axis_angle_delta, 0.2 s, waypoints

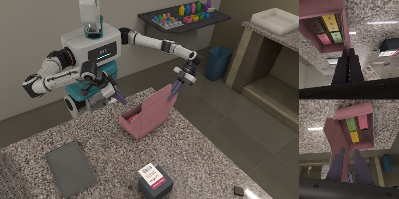R 526 -162 285, 13 55 -82, -93 35 9, 22. L 599 101 194, -1 -71 -71, 100 0 -1, 3. Base. Camera 1174 -690 1044, -50 55 -67, 70 71 6

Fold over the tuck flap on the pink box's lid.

right position: 2.0 0.3 0.6; rotation: 0.60 -0.31 0.74 8.3; gripper: 1.4
left position: 0.0 -0.2 -0.5; rotation: 0.05 1.00 0.04 0.2; gripper: 0.0
base: 0.0 0.0 0.0
